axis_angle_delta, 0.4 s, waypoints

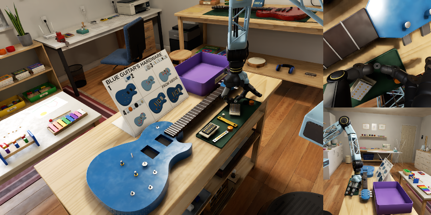R 582 -13 17, -2 -7 -100, -35 -93 7, 14, tips 0 -20 158, 30 125 157, 0 18 160, -30 122 159. Camera -12 812 698, 70 -43 -57, -59 -80 -12

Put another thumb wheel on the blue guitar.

position: 0.0 0.0 -0.6; rotation: 0.23 -0.83 -0.50 0.1; gripper: 1.4; thumb: 0.0 0.0 0.0; index: 0.0 0.0 0.0; middle: 0.0 0.0 0.0; ring: 0.0 0.3 -0.3
